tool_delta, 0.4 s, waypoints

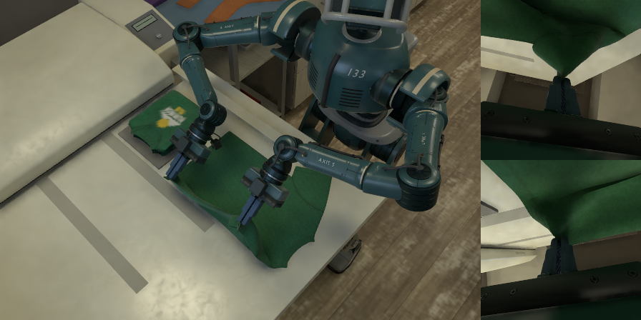R -243 1064 745, -59 58 -56, 70 2 -71, 3. L -35 1009 563, -54 64 -55, 71 1 -70, 3. Base. Camera 2040, -4 80 59, 100 5 0

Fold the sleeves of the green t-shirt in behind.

R513501492500499501498 L533501490500499500497
